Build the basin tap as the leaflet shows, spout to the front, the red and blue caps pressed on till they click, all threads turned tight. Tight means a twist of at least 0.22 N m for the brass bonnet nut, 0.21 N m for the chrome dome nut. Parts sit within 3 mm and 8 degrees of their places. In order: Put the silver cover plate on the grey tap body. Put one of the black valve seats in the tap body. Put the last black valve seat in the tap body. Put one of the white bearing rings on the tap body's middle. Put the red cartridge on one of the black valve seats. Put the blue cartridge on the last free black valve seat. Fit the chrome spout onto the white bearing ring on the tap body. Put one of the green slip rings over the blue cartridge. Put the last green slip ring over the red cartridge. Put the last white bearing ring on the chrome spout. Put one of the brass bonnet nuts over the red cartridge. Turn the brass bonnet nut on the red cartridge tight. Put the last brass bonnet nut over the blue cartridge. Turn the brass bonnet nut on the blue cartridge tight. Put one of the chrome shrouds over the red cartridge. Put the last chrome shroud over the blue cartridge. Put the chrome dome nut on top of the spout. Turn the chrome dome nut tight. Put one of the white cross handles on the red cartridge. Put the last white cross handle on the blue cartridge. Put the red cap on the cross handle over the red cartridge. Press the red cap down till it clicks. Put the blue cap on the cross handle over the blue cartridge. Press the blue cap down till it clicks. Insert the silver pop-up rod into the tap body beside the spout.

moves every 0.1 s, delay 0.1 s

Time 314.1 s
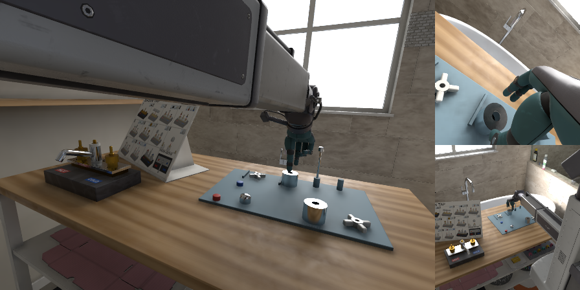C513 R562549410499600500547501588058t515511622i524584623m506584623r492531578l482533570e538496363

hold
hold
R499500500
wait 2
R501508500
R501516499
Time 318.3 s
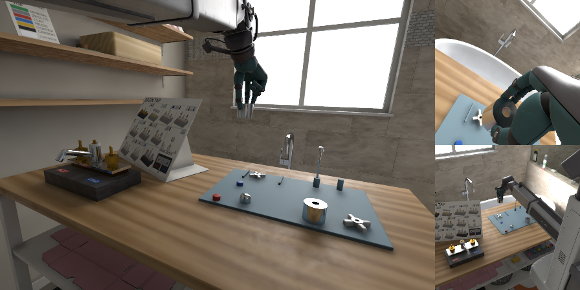C513 R520500412500600500557500582041t515517622i524573623m506574623r492529564l483531556e498455364

R461468502499503500500
R456475502499503500500
R452484503500503501500
R451492502500502501500
R450497502500502500500
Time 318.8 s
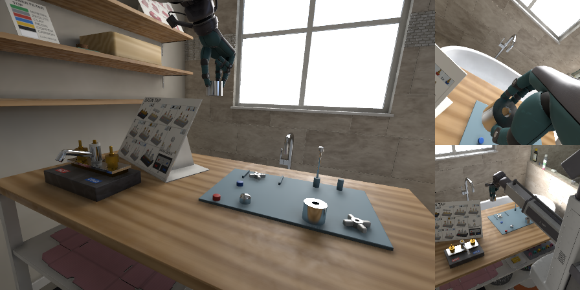C513 R497489414500600500561500579041t515517622i524573623m506574623r492529564l483531556e481445365

R449499503500502500500
R449500503500503501500
R449500502500503501500
R449500502500502501500
R449500503500502500500
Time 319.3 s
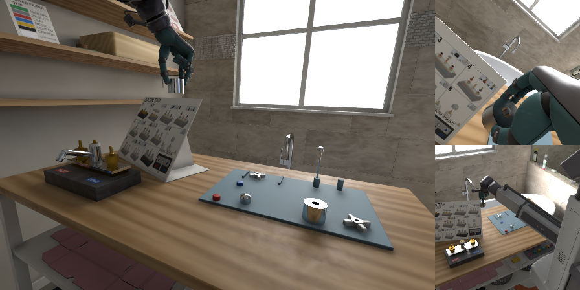C513 R466488416500600501566500576041t515517622i524573623m506574623r492529564l483531556e451445368

R449502503499503500500
R449506503
R451511502500502501500
R452516502500503501500
R454522502500503501500
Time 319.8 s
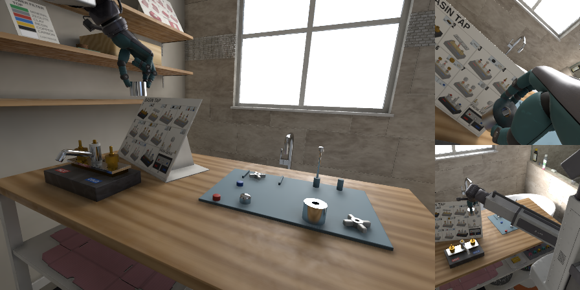C513 R437493418500600500569500572041t515517622i524573623m506574623r492529564l483531556e426448371

R456526503500502501500
R458528502500502501500
R458529502500503500500
R457529502
R457528502500502501500
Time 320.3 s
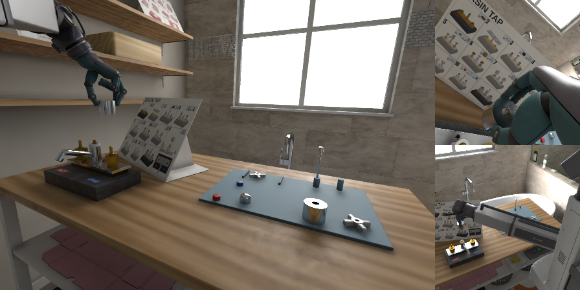C513 R413508419501600500573499569041t515517622i524573623m506574623r492529564l483531556e404461374

R458528502500503501500
R459529502499503501500
R468527502
R479523502500501501500
R490513501
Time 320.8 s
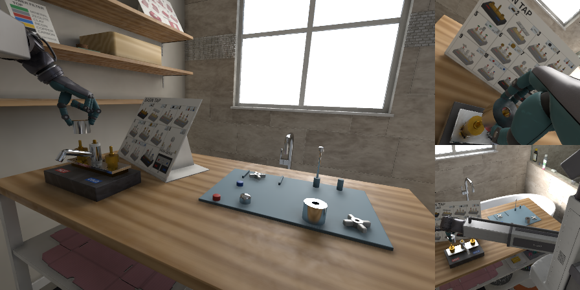C513 R394522420500600500576500566041t515517622i524573623m506574623r492529564l483531556e388472376

R498504500500500500500t501512498i498494499m500494499r499500498
hold
Ri499494499
hold
hold
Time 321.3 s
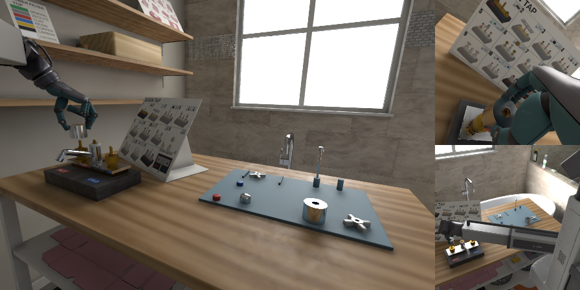C513 R392525420501600500576500565042t515517622i524573623m506574623r492528564l483531556e385475377

R502499501
hold
R502499501
hold
R502499500
hold
R501501500
R501505500499500500500
R501508500
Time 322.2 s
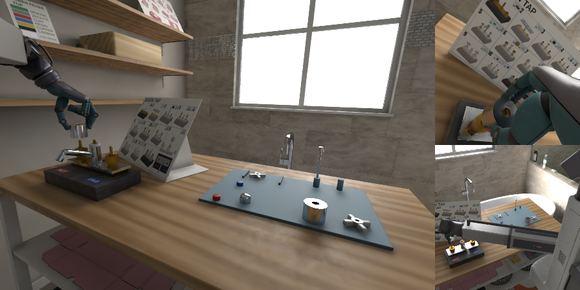C513 R393525420500600500576500565042t515517622i524573623m506574623r492528564l483531556e385475377

R501510500499500500500
R501511500
R501512500
R501512500
R501512500
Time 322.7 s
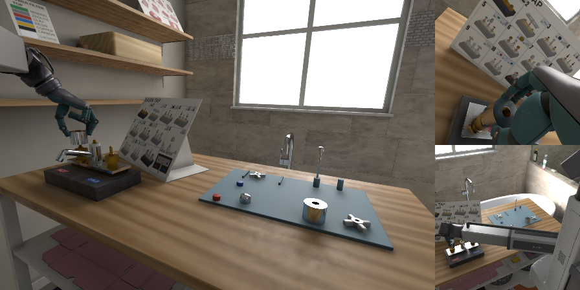C513 R392531420501600498576500565042t515517622i524573623m506574623r492528564l483531556e385481377

R501513501
R501513501
R501513500
R501513500
R501512500
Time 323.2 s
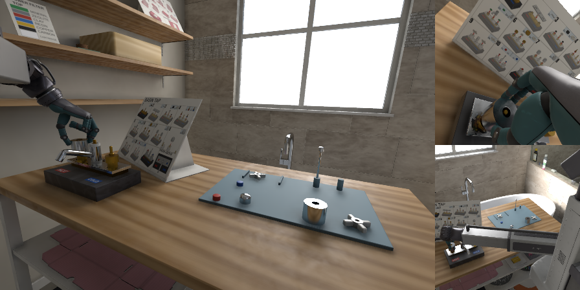C513 R392538420501600499576500565042t515517622i524573623m506574623r492528564l483531556e385486377

R501512500
R501509500
R501505500
Rm500493498
hold
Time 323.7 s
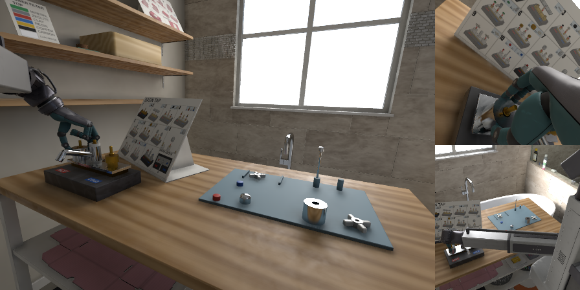C513 R392543420501600499576500565042t515517622i524574623m506575623r492528564l483531556e385491377

Rt501513498i499492499m500492498
Rt500507499i499496500m500496499r500500499
R501499500t500499500i500501500m500500501r500500501
Rm500501500r499500500
Rt500499500r500500499
Rt500499500i500501500m500501499r500500499
Rt500499500
Rt500495500i500505500m500505500r500500501l500500501
Rt500496500i500507500m500506500r500501506l499500505
Rt500498500l500499507
Rr499502509l500501507
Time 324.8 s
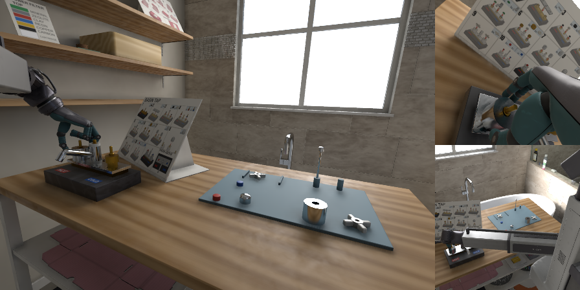C513 R392543420501600498576500565054t515512622i524581623m506582623r492529568l482531559e385490377

Rr499501504l500501504
R502499500r500501503l500501503
R502498500r500501504l500501506
R501497501r500501503
R501490501r500501502
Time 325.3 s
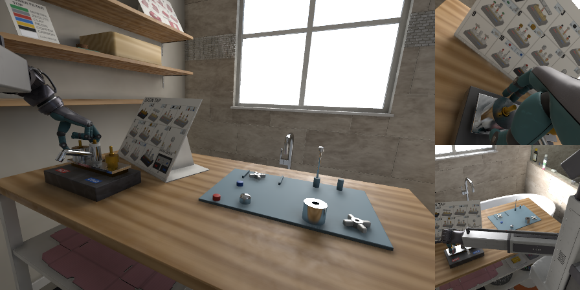C513 R392542420501600499576500565056t515512622i524583623m506583623r491531577l482532569e385490377

R502478500l500501502
R510473497t500499500i500501500m500501500
R525477493
R539485488500499500500i500501500
R547493485
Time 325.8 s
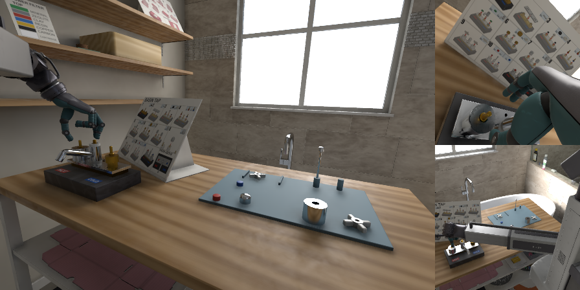C513 R401531417501600499575501566057t515512622i524583623m506584623r492532578l482532570e393480373

R551497483500499500500
R552497483500499500500
R552497483500499500500
R552497484500499500500
R552497484
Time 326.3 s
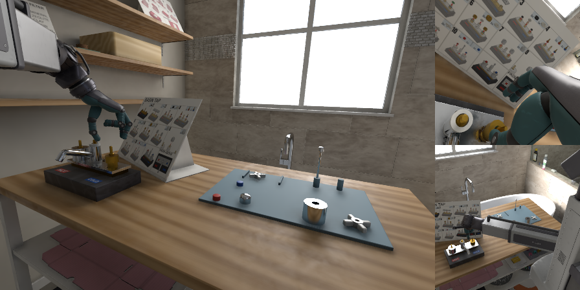C513 R429530407500600499574501567057t515512622i524584623m506584623r492532578l482532570e418479362

R552498483500499499500
R551499483
R552499484500499500500
R552499484500499500500
R552500484500499500500
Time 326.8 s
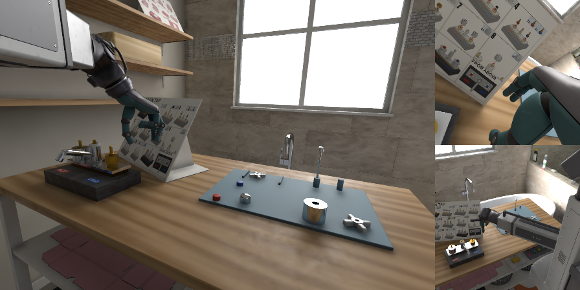C513 R457529397500600499572501569057t515512622i524584623m506584623r492532578l482532570e442479351

R552501484
R552501484500499499500
R552500485
R552500486500499500500
R552500487
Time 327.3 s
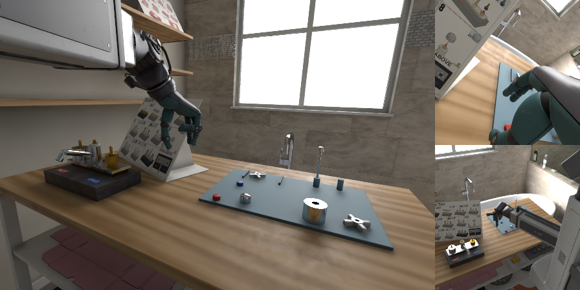C513 R484529388499600499571501571057t515512622i524584623m506584623r492532578l482532570e465479341

R553500487501499499500
R553502486
R552505485500499500500
R551507484
R551509483500499500500
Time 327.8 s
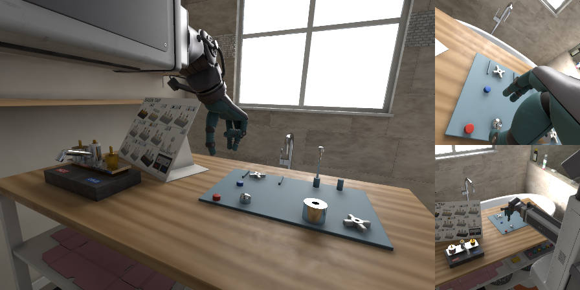C513 R510531381499600500569501572057t515512622i524584623m506584623r492532578l482532570e483480335

R550512482
R549515481500499499500
R548515481
R548515480
R548516481500499500500
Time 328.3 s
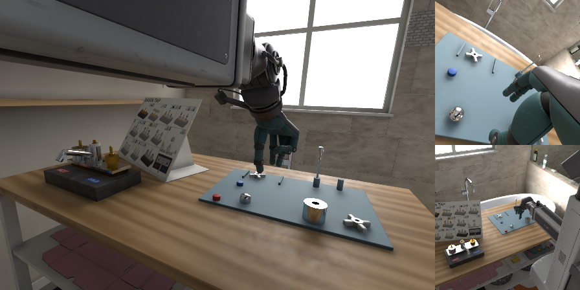C513 R538539369499600500568501573057t515512622i524584623m506584623r492532578l482532570e509487325

R549516481
R544518483
R534521487500499499500
R521519491
R509509496
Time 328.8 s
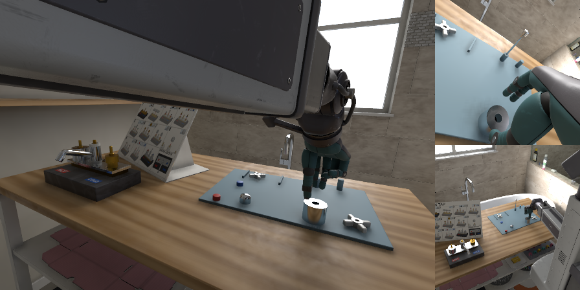C513 R558549360499600500566500575057t515512622i524584623m506584623r492532578l482532570e526495319

hold
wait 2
R501500501
hold
R500501501
hold
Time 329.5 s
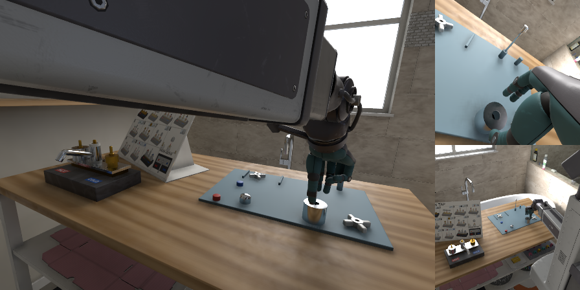C513 R559549360499600500566500575057t515512622i524584623m506584623r492532578l482532570e526495319

hold
hold
R500508501
R500516501
R501515501
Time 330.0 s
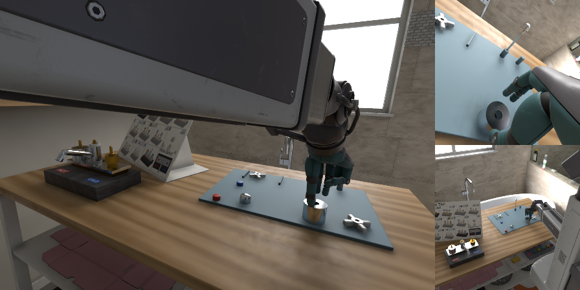C513 R558552360499600500566500575057t515512622i524584623m506584623r492532578l482532570e526497319

R501511500
R500507500
R500505500
R501503500
hold
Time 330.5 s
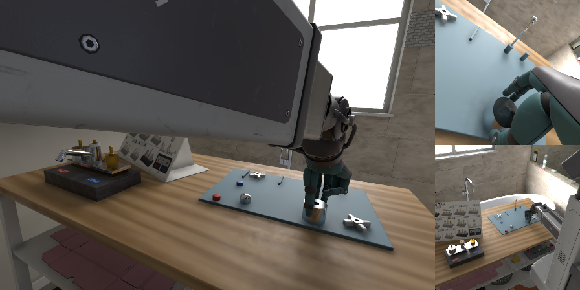C513 R559557360499600500566500575057t515512622i524584623m506584623r492532578l482532570e526501319

hold
Rt500504500i500497500m500496500
Rt500505500i500495500m500495500
Rm500495500
Ri500495500m500495500
Ri500495500m500494500
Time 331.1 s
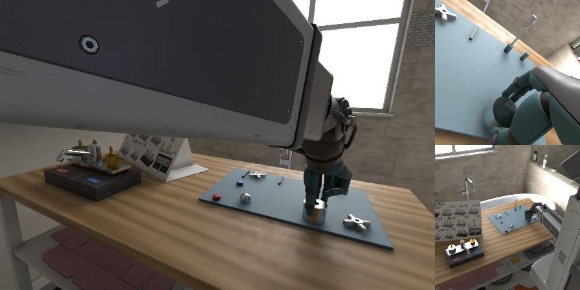C513 R559557360499600500566500575049t515516622i524579623m506579623r492532578l482532570e526501319

Rt500502500i500495500m500494500
Rt500498500i500495500m500499500
Ri500494500
Rt500507499i499498500m500496499
Rt501515497i499497499m500492498r500499496l501499497
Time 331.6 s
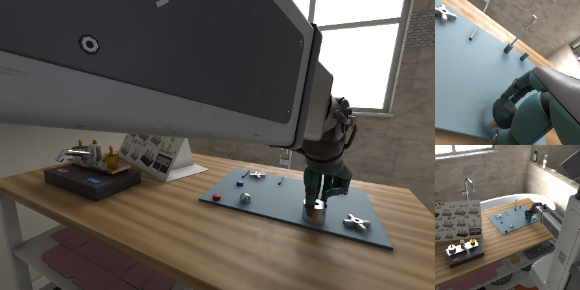C513 R559557360499600500566500575045t515514622i524572623m506575623r492532578l482532570e526501319

Rt502520496i499494499m500490498l501499496
Ri499492499r500499496l502499496
R500499501i499491499m500489497r500499496l502499496
R500495500r500499496l501499496
R496490502r500499496l501499496
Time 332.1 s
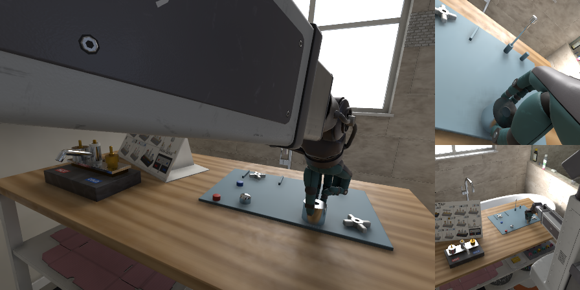C513 R558556360499600500566500575041t515517622i524573623m507573623r492530574l483531565e526501319

R486485506500499500500t501518496r500499496l501499496
R474482511500497500500m499490497r500499496
R462482516500495500500r500499496l500500498
R455482519500495501500r500499496l500501499
R452482520500495501500
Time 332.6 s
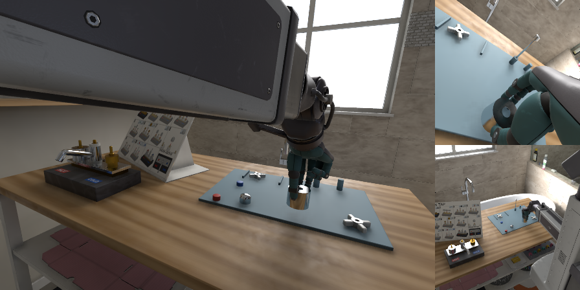C513 R545547366500600500563500578041t515517622i524573623m506573623r492528568l484530559e513493323

R452482519500494500500r500500497l500501499
R453482519500494500500
R453484519500494501500
R452484519500494501500t500518496r500500497
R452485519500495501500
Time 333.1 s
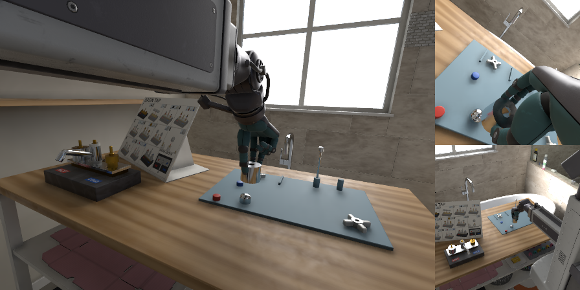C513 R519538377500600500554500584041t515517622i523573623m506573623r492528565l483531557e494485330

R452486519500495501500
R452487518500494501500
R451486517501494501500
R451486514500494501500
R450486511500494501500
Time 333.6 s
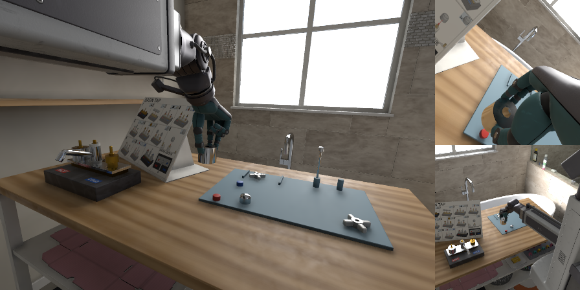C513 R491530387500600500545500589041t515517622i523573623m506573623r492528564l483531557e474479337

R449487510500495501500
R449489510500495501500
R449491511500494501500
R449493511500494501500
R449496512500494501500
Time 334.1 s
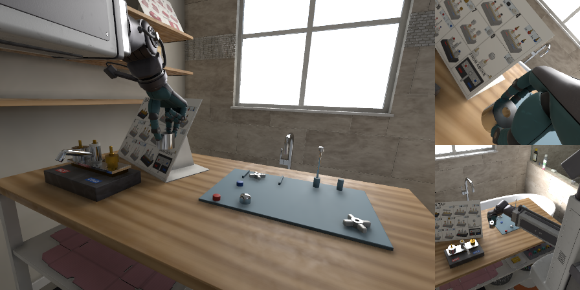C513 R463524393500600499536501593041t515517622i523573623m506573623r492528564l483531557e453474342

R449498513500494501500
R449499514501495501500
R448499514501495501500
R454502512500495501500
R464507509500496501500
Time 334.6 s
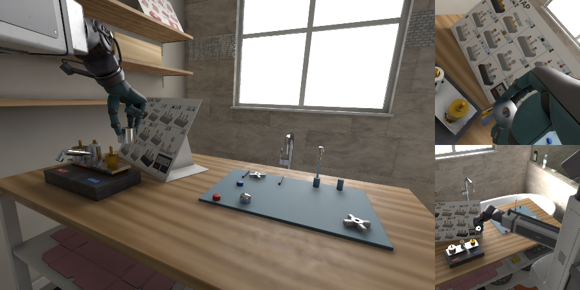C513 R437523400500600500527500596041t515517622i523573623m506573623r492528564l483531557e436474347

R478508506500497500500
R492504503
hold
hold
R502499500500500501500
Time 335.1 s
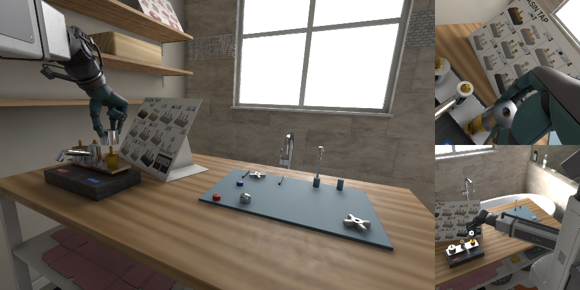C513 R425525403501600500523500597041t515517622i523573623m506573623r492528564l483531557e428476350

R501500501
R501503501501500501500
R501506500502500500500
R501509500502500500500
R501511500
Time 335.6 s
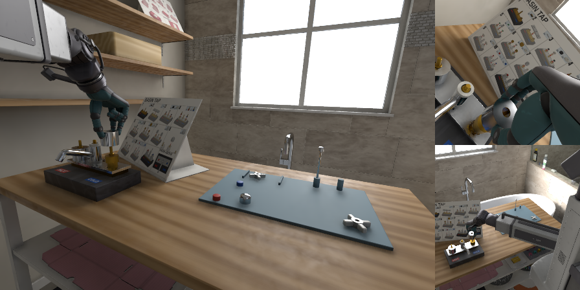C513 R425527403500600502523499597041t515517622i523573623m506573623r492528564l483531557e428478350

R501512500
R501512500
R501512500
R501512500
R501511501
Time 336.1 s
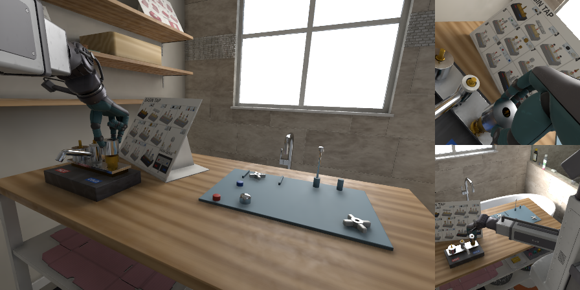C513 R425534403500600502523498597041t515517622i523573623m506573623r492528564l483531557e428484349

R502511501
R502512500
R501512500
R501511500
R501511500
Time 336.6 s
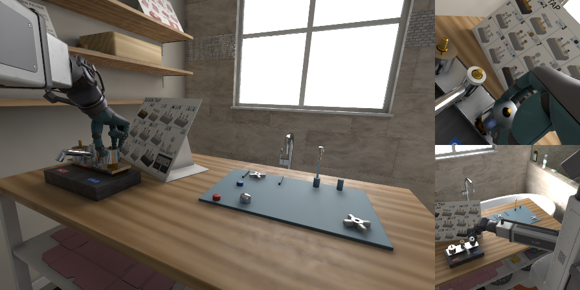C513 R425540403500600502523498597041t515517622i523573623m506573623r492528564l483531557e428488349

R501507500
hold
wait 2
Rt501509499i500496500m500494499r500500499
R501499500t501500500i500499500m500499500r500500501
Rt500499500i500501500m500501500r499500500
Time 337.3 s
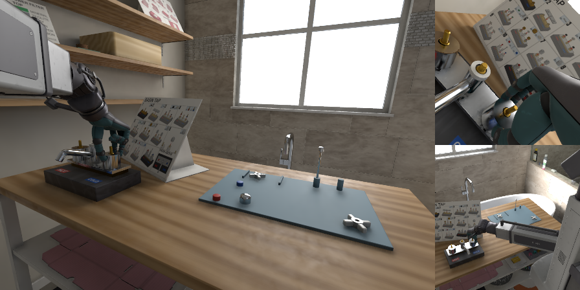C513 R425543403500600502523498597042t514517622i524573623m506574623r492528564l483531557e428491350

Rr500500499
Rt500499500i500501500m500501500r500500499
Ri500501500
Rt500495500i500505500m500505500r500500501
Rt501495500i500508500m500507499r499501506l500500502
Rt501498500l499500509
